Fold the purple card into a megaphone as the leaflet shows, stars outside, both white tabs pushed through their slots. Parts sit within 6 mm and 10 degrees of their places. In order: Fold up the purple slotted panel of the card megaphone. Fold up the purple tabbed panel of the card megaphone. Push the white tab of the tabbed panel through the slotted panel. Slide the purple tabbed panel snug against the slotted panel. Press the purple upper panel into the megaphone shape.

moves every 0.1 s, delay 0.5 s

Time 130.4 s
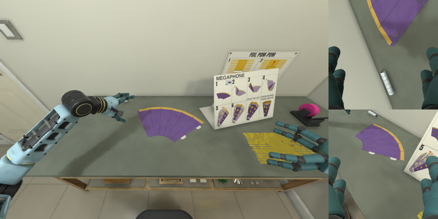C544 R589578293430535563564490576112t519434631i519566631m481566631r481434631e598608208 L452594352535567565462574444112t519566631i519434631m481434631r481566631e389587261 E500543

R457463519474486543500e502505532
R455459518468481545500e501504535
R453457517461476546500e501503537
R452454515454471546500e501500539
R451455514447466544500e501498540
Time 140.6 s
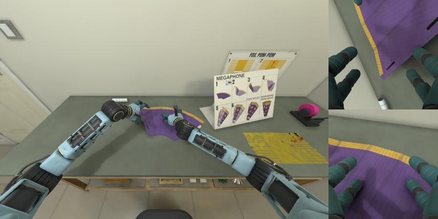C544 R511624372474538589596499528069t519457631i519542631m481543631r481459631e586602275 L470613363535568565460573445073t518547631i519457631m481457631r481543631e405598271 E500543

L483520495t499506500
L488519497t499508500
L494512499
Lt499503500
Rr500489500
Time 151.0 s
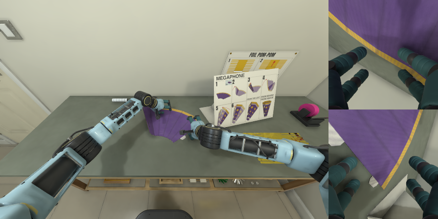C544 R540620342497567574490426566069t519458631i519542631m481543631r481457631e612575272 L504622380551573546416554508041t518527630i519470631m481470631r481530631e432587292 E500543

R496498505 Lt502513501
R495495505501500500500t502502500 Lt502514501
R495492505
R494490505t502506501
R494490504t502509501 Lt502515502
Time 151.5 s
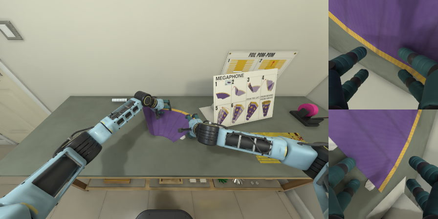C544 R538620345497568574490426567071t517455631i519542631m481543631r481457631e610575275 L503622381551573547416553509041t518527631i519470631m481470631r481530631e432587293 E500543

R494490504t502511501
R494489504t502513501
R493489505t502514501 L500510499t503515501
R493489506t502515501
R493491506t503515501 Lt503515501
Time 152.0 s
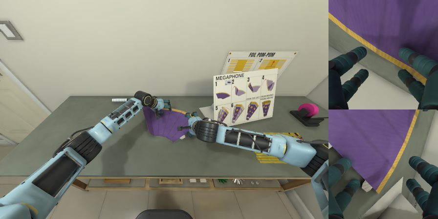C544 R537618346497568573488427567077t518450630i519542631m481543631r481457631e609575276 L503622381551573546416553509042t518528630i519470631m481470631r481530631e432587292 E500543

R495495504t502513501
R500497501e501497500
R506498494e508495494 Lt503516501
R510503489t500502500
R512514488t500499500 Lt502517501
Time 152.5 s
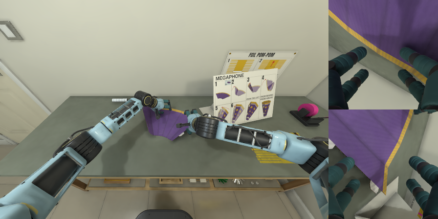C543 R536614346497568573488427567072t518454631i519542631m481543631r481457631e608573277 L503622381551572547416553509043t518529631i519470631m481470631r481530631e432587293 E500543

R509519491t500497500 Lt502518501
R506514495t499494500
Rt498493500 Lt502518501
Lt502519501
hold
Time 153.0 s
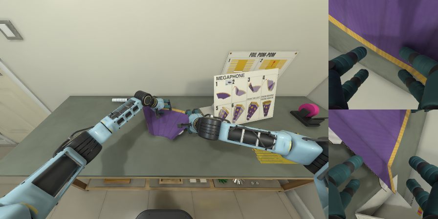C544 R537612345496567574489426567061t520465632i519542631m481543631r481457631e610572276 L504622381551572546416554509042t519529631i519470631m481470631r481530631e432587292 E500543

hold
Lt502519501
Lt502520501
R500500501
R500500502
hold
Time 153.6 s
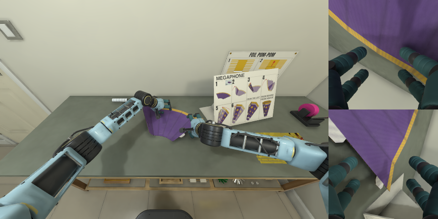C544 R540617342497567574490426566069t518457632i519542631m481543631r481457631e612573273 L504622380551572546416554509043t519529631i519470631m481470631r481530631e432587292 E500543

hold
Lt502520501
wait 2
R497498501 Lt502521500
R494497503500501500500
R492498506
R492501508
R494503508
R495501506
R494493505t501501500
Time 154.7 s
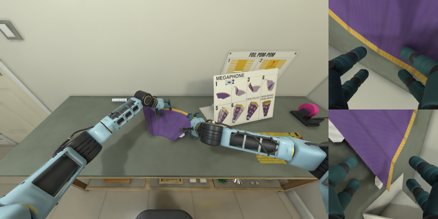C544 R539616343497567574490426566069t518457632i519542631m481543631r481457631e612573273 L504622381551572546416554509044t519530631i519470631m481470631r481530631e432587292 E500543

R491484506501499500500
R488480507503498499500
R486481508504498498500t501503500
R484484509504497497500
R484487510504497496500
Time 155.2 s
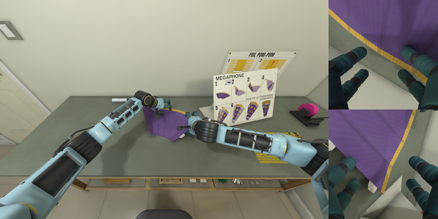C544 R537616345497567574490426567071t518455631i519542631m481543631r481457631e609574276 L504622381551572547416554509045t518531631i519470631m481470631r481530631e432587293 E500543

R484491510504497496500t501502500 Lt502519501
R485494509504497497500
R489496507503498498500
R494499503502498499500
R505500492504497497500e509496494
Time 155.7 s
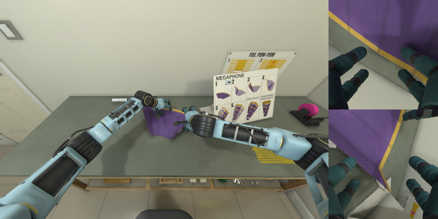C544 R532609348497565576486424564069t518457631i519542631m481543631r481457631e606573280 L504622381551572546416554509045t518531631i519470631m481470631r481530631e432587293 E500543

R515503481506496495500
R522509474507495493500 Lt502520500
R522517475507494493500
R514526484507494492500t499499500
R505531495507494492500
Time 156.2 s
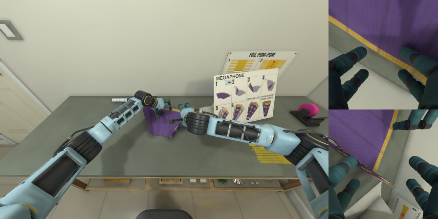C544 R528606351496562579480422560068t519458631i519542631m481543631r481457631e602573283 L504622380551572546416554508044t518530631i519470631m481470631r481530631e432587292 E500543

R493523506507495492500
R485508513507495492500
R477484517
R473466518503498497500e481490523
R470460517e476487526
